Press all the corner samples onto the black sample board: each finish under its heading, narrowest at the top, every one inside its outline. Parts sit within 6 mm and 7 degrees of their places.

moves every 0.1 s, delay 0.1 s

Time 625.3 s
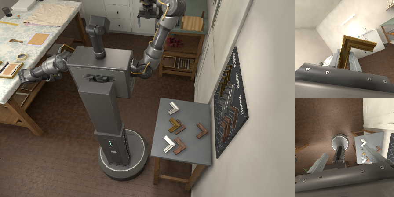C552 R500684545500600500599500485110e533620494 L308767602500482598569571513029e281745494

B444501477
B450501479
B457501481
R500501503 L499501502 B466501485
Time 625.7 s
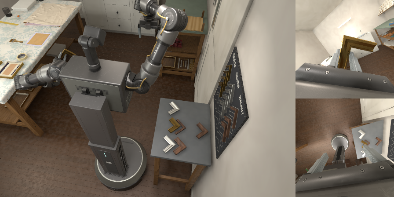C552 R502683516500600500598500478110e531620462 L314767586507482598570571508029e279744480

R500501504 L500501502 B475500490
B484500494
B492500496
B499500495
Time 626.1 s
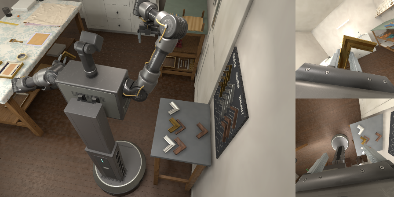C552 R501683505500600500597500476110e529620447 L316767579509482598570571507029e278744473

B501500492
B500500485
B500500480
L501498498 B500500474
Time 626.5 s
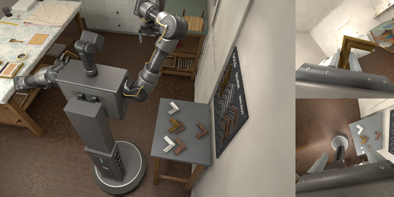C552 R504684504500600500596500473110e529620444 L320768583512482598570571504029e279744476

L501499499 B500500469
R501500499 B500500463
B500500458
L501500501 B500500453
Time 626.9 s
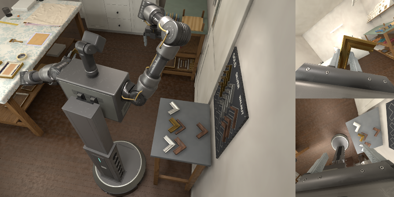C552 R511684494500600500593500463110e531620434 L337768592522482596570571497029e285744489

B500500449
L501499499 B500500444
B500500440
B500500436
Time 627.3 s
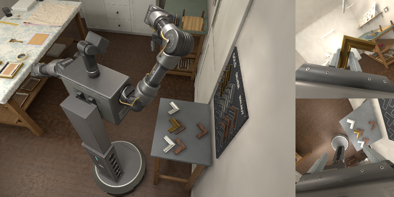C552 R522684478500600500586500449110e531620417 L365768604537482591569571486029e296745510

L501500500500501500500 B500500432
B500500428
R501500499 B500500425
B500500423
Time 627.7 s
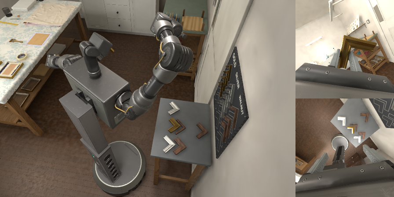C552 R531684456500600500573500432110e527620394 L405768611556482581564571471029e317744533

B500500420
B500500419
B500500418
B500500417
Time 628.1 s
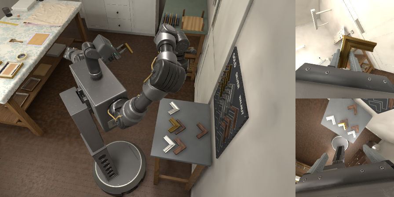C552 R535684428500600500554500416110e516620369 L451768610574482565555571456029e346744555

L500499500 B500500415
B500500415
R499500499 B500500414
B500500415
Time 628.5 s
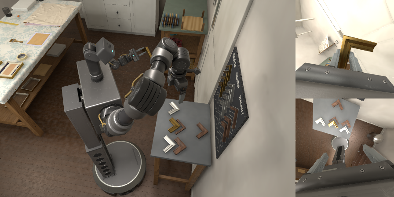C552 R532684399500600500531500405110e499620347 L497767596588482544542571444029e382744570

B500500415
B500500417
B500500419
B500500421
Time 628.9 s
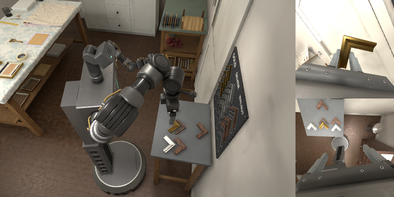C552 R522684371500600500506500400110e477620329 L538767571596482520527571435029e420744575

B500500424
B500500426
B500501430
L499500500 B500501433
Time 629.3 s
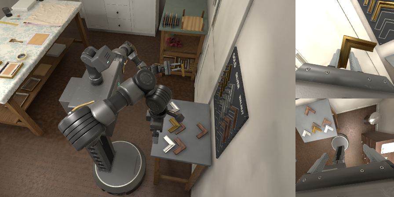C552 R507684349500600500483500402110e453620319 L569767540598482497511571430029e455744571

B500501438
B500501441
B500501446
B501501450
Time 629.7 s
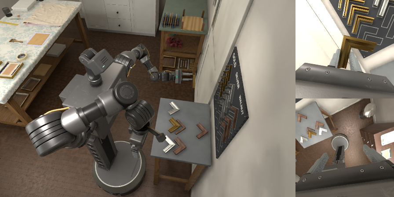C552 R492684335500600500465500406110e432620315 L587767511596482479498571430029e483744562

L499500501 B501501454
R501500500 B500501460
B500501466
R500499501 B500501471
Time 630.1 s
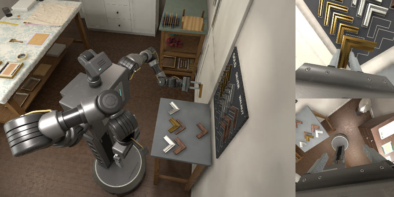C552 R479684326500600500452500412110e417620314 L597768488592482466488571431029e502744552

B500501476
L500500501 B500501482
R501500501 L500500502 B500501489
B500501495
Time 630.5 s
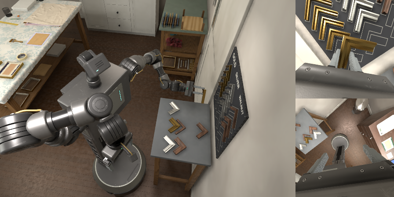C552 R473684322500600500447500415110e409620315 L601768476590482460484571431029e511744545

hold
hold
L511500505500499500500 B500500500
L522499509500497500500
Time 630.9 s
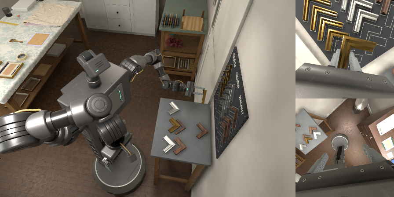C552 R472684322500600500446500416110e408620315 L602768476590482460483571432029e512744545

L530498510500496500500
L531499509500496501500
L525500506
L517500504500498500500
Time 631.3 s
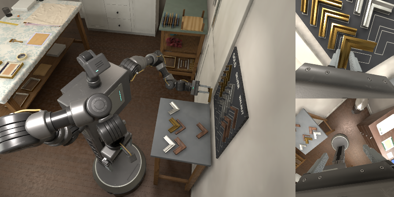C552 R472684322500600500446500416110e408620315 L614767480592482464487571431029e515745542

L508500502
L502499500
hold
hold
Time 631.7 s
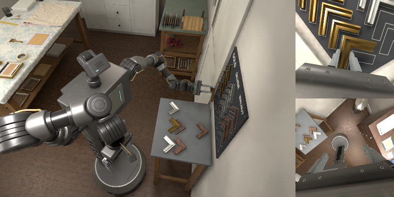C552 R472684322500600500446500416110e408620315 L617767480592482465488571431029e516747541

L500500500
L505500499
L514500497499501500500
L520500496
L520500496
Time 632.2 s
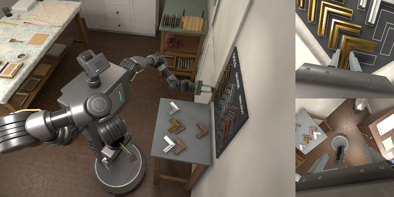C552 R472684322500600500446500416110e408620315 L620767480592481465487570430029e518749538

L515500497
L509499498
L505499499
hold
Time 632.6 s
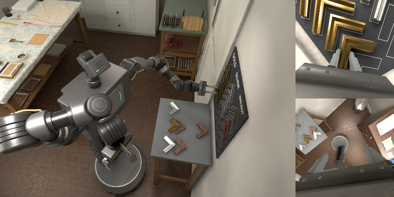C552 R473684322500600500446500416110e408620315 L626767478592482465487570430029e519750536

hold
hold
L501500500501500500509
hold
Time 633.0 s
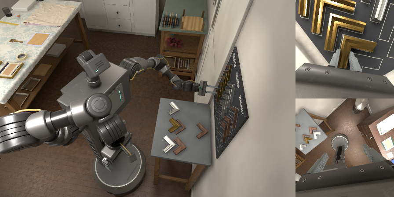C552 R472684322500600500446500416110e408620315 L627767478592482465487570430029e520750536

L502499499
L502499499
L502499499
L503500500500500500509
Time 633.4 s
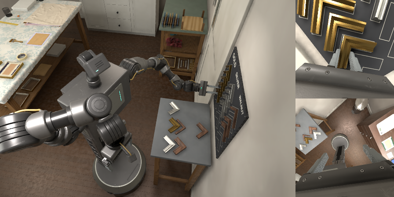C552 R472684322500600500446500416110e408620315 L627767478592482464487571431030e520750536

hold
L502500500
hold
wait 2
L501500500500500500510
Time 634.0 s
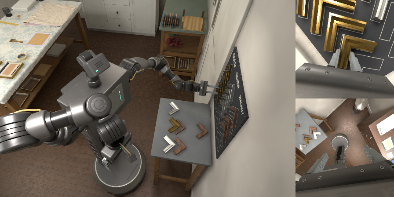C552 R472684322500600500446500416110e408620315 L628767478592482464487571431030e520750536

L501500500500500500508
hold
hold
hold
hold
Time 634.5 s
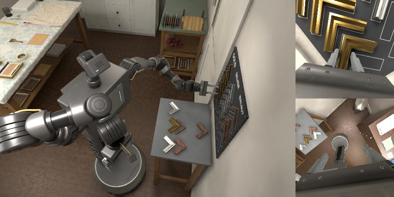C552 R472684322500600500446500416110e408620315 L628767478592482464487571431038e520750535

hold
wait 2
L486500502
L473502503500499502500
L468512496501498508500
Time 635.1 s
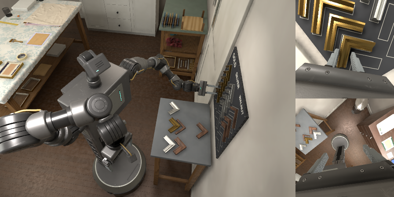C552 R473684322500600500446500416110e408620315 L625768479592483464487571431038e519750536

L470524485502496514503
L469536473503496518500e496505500
L467543465503496520500e495515493
L465544461503496520500e493523488
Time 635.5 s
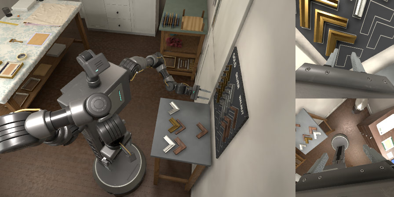C552 R472684323500600500446500416110e408620315 L611779471595503469476569432041e516748540

L463542460502497519500
L460539460502498519500
L459536459502498520500
L457533459502498521500
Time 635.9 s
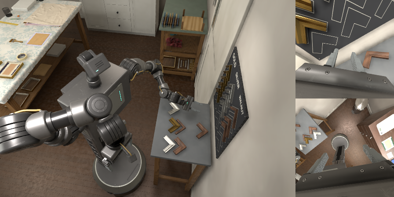C552 R472684322500600500446500416110e408620315 L596796455592530474460562433041e512760534

L455532458501499522500
L454529458501499522500e494529469
L452527458501499523500
L450524458502500524500
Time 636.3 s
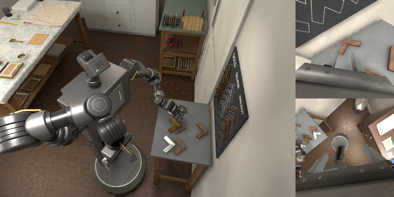C552 R472684322500600500446500416110e408620315 L577809438579557476444549433041e508773522

L448522457502500525500
L447519458502500526500
L447518460502501528500e446544435
L449518465502502528500e441538430
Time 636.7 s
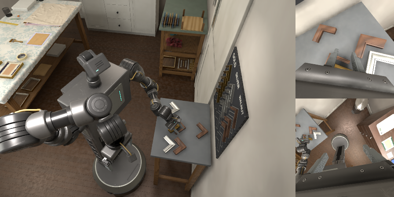C552 R473684322500600500446500416110e408620315 L556817420553582478430527434041e503785504

L455517471502502527500e458523436
L467517479502501523500e473512449
L481517488502501516500
L492512495501501509500
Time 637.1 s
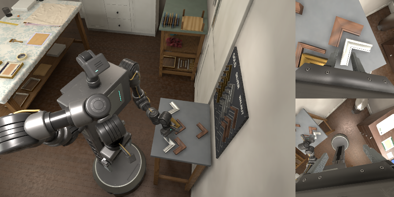C552 R472684322500600500446500416110e408620315 L540824409521596479423503436041e484797478

L498505499
hold
hold
hold
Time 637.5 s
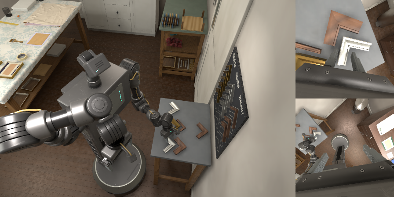C552 R472684322500600500446500416110e408620315 L538827409516597480423499436041e481797473

L500508500
L500516500
L500516500
L500510500500499500460
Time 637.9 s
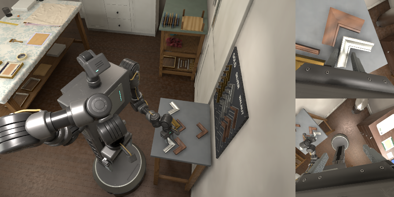C552 R472684322500600500446500416110e408620315 L538831409516597480423499436041e479798472

hold
hold
hold
hold
Le496501499
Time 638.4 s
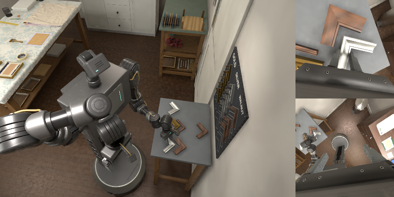C552 R472684322500600500446500416110e408620315 L538833409516597480423499436029e477798471

Le491501496
L500500500e489501494
Le489500494
L500493500e495500496
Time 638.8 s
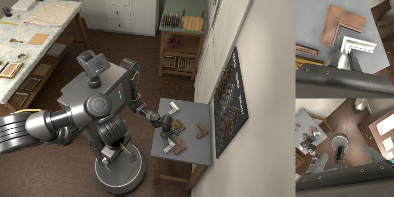C552 R472684322500600500446500416110e408620315 L538833409516597480423499436029e473798469

L500479500e506500501
L508471502500501494500e515499511
L520474504498501486500e520498526
L534478508497501478500e525495540
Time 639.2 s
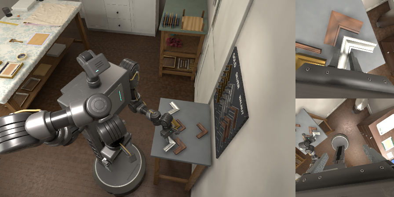C552 R472684322500600500446500416110e408620315 L539826409519596480423502436029e476798470

L548479513496501473500e533490550
L557475517495502471500e549480561
L559471519495502470500e569464567
L558467522495502470500e574454560
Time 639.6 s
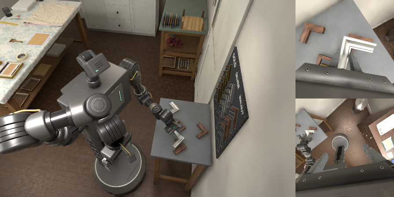C552 R472684322500600500446500416110e408620315 L557816413551583475427526437029e491794490

L554463526496501470500e550461543
L549458528496501470500
L543453528496501470500
L538450528496501470500
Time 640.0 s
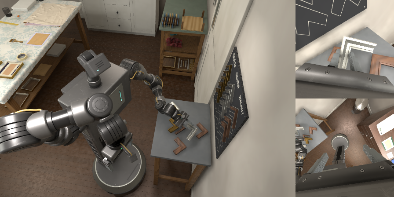C552 R473684322500600500446500416110e408620315 L580801423579553469442550436029e513778510

L535448527496501470500
L535447525496501470500
L536448522496501469500
L536456515496501473500e512489504
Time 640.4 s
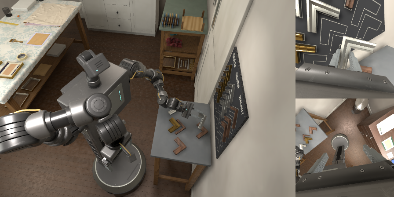C552 R472684322500600500446500416110e408620315 L595780434593514466466566433029e515771519

L534471506497501479500e514495493
L526485501498501486500e511500490
L513495499
hold
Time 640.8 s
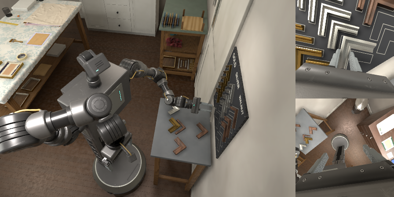C552 R472684322500600500446500416110e408620315 L609767438592483465486571431029e519768518

hold
hold
L509500499
L518501497
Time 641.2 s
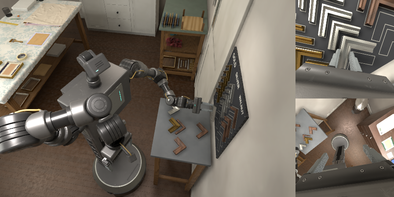C552 R472684322500600500446500416110e408620315 L609767438592482465487571431029e520768518

L522500496499500500500
L518501496
L512500498
L507499499
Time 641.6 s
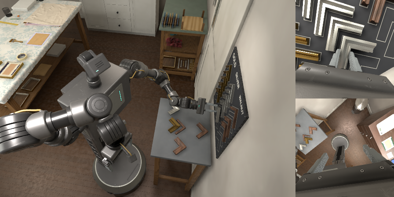C552 R473684322500600500446500416110e408620315 L617767437592482465487570430029e523768515

hold
hold
hold
hold
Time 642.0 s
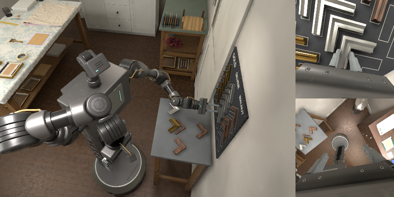C552 R472684322500600500446500416110e408620315 L619767437592482465487570430029e524768514

L501500500500500500509
L502500500
L502500499
L502500499
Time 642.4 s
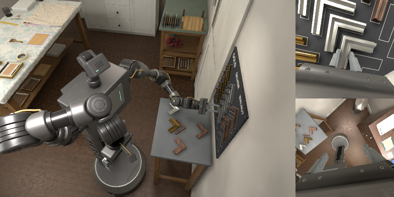C552 R472684322500600500446500416110e408620315 L619767437592482465487570430029e524768514

L503500500
L503499500
hold
L503499500500500500509
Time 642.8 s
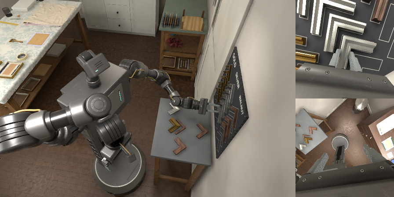C552 R472684322500600500446500416110e408620315 L620767436592482464487570430030e524768513

hold
hold
hold
L501499500500500500510
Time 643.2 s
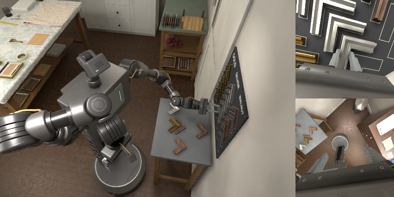C552 R472684322500600500446500416110e408620315 L620767436592482464487570430030e524768513

L501499500500500500508
hold
L500500500
hold
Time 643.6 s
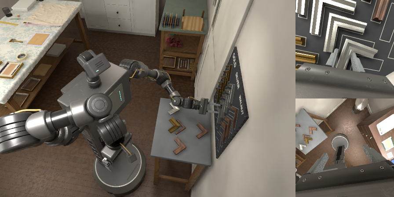C552 R472684322500600500446500416110e408620315 L621767436592482464486570430040e525768513

L500500500500500500496
hold
hold
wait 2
L499499500
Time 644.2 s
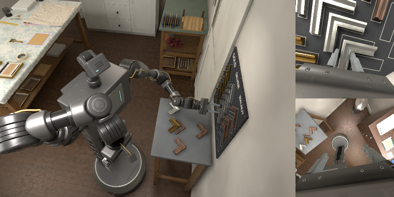C552 R472684322500600500446500416110e408620315 L621767436592482464486570430036e525768513

L499499500500500500503
hold
hold
hold
